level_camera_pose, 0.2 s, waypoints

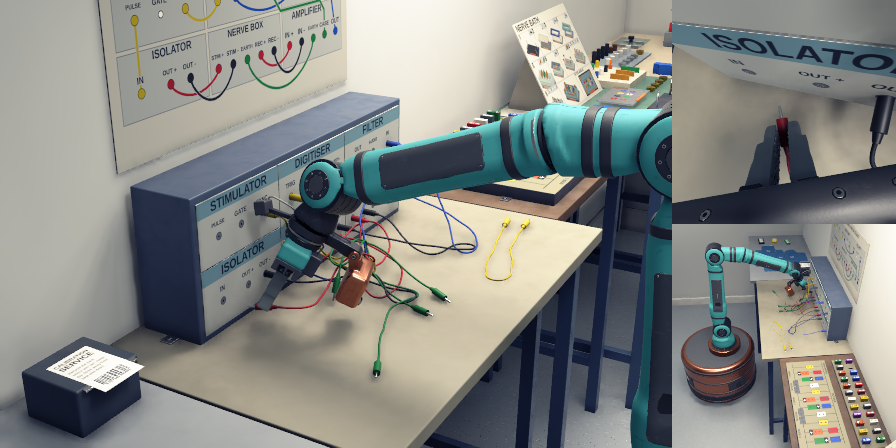R -126 710 1401, -50 86 -7, 9 13 99, 10. Camera 760, -1 38 93, 100 2 0
R468678600450586493509513599010

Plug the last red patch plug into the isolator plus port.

R471674604442581497541533585000
